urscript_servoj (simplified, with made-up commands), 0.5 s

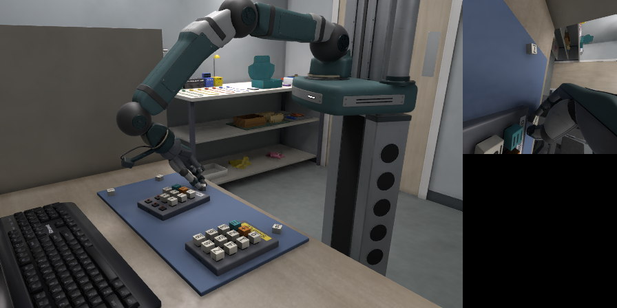R joints -21 74 61 92 118, 485 188 26, -55 36 -75, -40 -91 -14, 13, tips 15 27 125, 16 66 126, 6 43 74. Torso joints 638. Camera 586 1008 365, -21 -93 -30, -98 22 0
servoj([-0.3681, 1.2853, 1.0646, 1.6087, 2.0621])
rq_move(220)
set_thumb([0.015, 0.027, 0.125])
set_index([0.016, 0.066, 0.126])
set_middle([0.006, 0.043, 0.074])
set_torso([0.638])

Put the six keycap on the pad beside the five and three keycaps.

servoj([-0.3700, 1.2737, 1.0893, 1.5905, 2.0519])
rq_move(251)
set_thumb([0.015, 0.035, 0.125])
set_index([0.016, 0.059, 0.126])
